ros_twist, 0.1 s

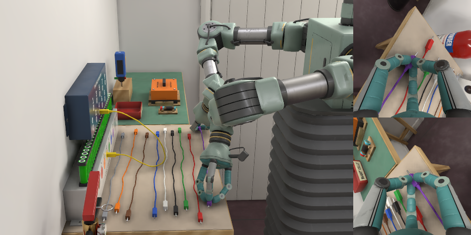R 432 -269 20, 18 -64 -74, -21 71 -67, 6, tips 0 -8 143, 12 4 144, -12 4 144. L 439 224 19, 22 63 -74, 25 70 67, 6, tips 0 7 143, 12 -4 145, -12 -4 145. Base. Camera 549 1194 635, -2 -93 -37, -100 2 0

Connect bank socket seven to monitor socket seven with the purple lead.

right_twist: {linear: {x: -0.007, y: 0.030, z: 0.051}, angular: {x: 0.00, y: 0.00, z: 0.00}}
right_gripper: {position: 0.000}
right_thumb: {thumb_x: 0.000, thumb_y: 0.000, thumb_z: 0.000}
right_index: {index_x: 0.000, index_y: 0.000, index_z: 0.000}
right_middle: {middle_x: 0.000, middle_y: 0.000, middle_z: 0.000}
left_twist: {linear: {x: 0.002, y: -0.027, z: 0.049}, angular: {x: 0.00, y: 0.00, z: 0.00}}
left_gripper: {position: 0.000}
left_thumb: {thumb_x: 0.000, thumb_y: 0.000, thumb_z: 0.000}
left_index: {index_x: 0.000, index_y: 0.000, index_z: 0.000}
left_middle: {middle_x: 0.000, middle_y: 0.000, middle_z: 0.000}
cmd_vel: {linear: {x: 0.000, y: 0.000}, angular: {z: 0.00}}
